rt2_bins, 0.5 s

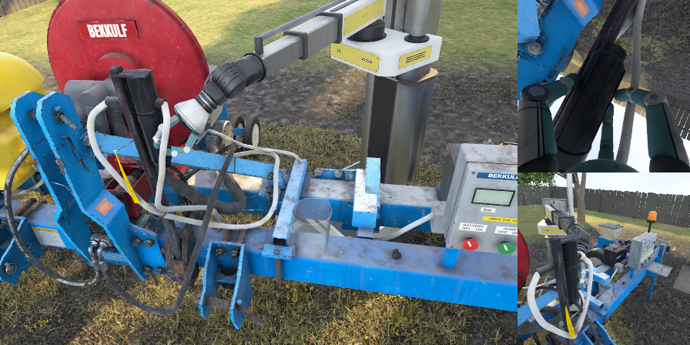R 1006 251 414, 85 -9 -51, 11 99 0, 47, tips 0 -48 147, 12 19 141, -16 18 142. Camera 1194 1147 925, -38 -72 -58, -85 51 -9

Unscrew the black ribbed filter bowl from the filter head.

0 132 130 128 128 129 52 197 128 127 129 132 125 129 125 127 130
